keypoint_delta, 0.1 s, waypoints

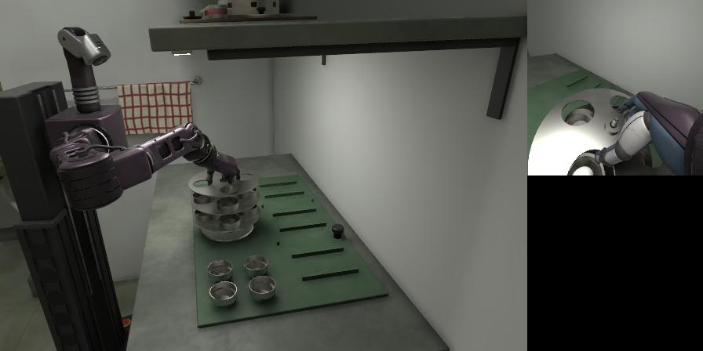R -119 405 915, -11 92 37, 95 -1 30, 44, tips 12 2 105, 12 78 106, 6 38 53, -9 36 47, -18 35 43. Base. Camera 1424, -1 39 92, 100 3 0

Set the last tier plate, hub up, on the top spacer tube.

R500493499492501497508501502t500493500i500506500m500500502r500499502l500500501 B500500500
